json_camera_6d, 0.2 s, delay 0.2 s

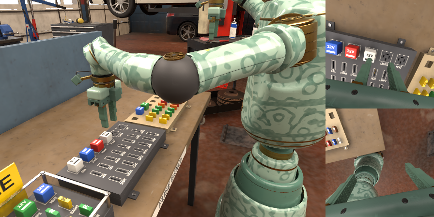R 240 -347 1014, 1 90 43, 36 -41 84, 110. L -170 38 679, 1 90 43, 36 -40 84, 36. Base. Camera 427, -1 -90 -43
{"right": {"position": [0.240, -0.347, 1.014], "rotation": [-0.933, -0.145, 0.328, 0.358, -0.407, 0.840], "gripper": 0.110}, "left": {"position": [-0.170, 0.038, 0.679], "rotation": [-0.934, -0.147, 0.327, 0.358, -0.405, 0.841], "gripper": 0.036}, "base": [0.000, 0.000, 0.000]}

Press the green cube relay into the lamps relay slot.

{"right": {"position": [0.240, -0.347, 1.014], "rotation": [-0.933, -0.146, 0.328, 0.358, -0.406, 0.841], "gripper": 0.110}, "left": {"position": [-0.138, -0.003, 0.755], "rotation": [-0.934, -0.145, 0.328, 0.358, -0.405, 0.841], "gripper": 0.036}, "base": [0.000, 0.000, 0.000]}
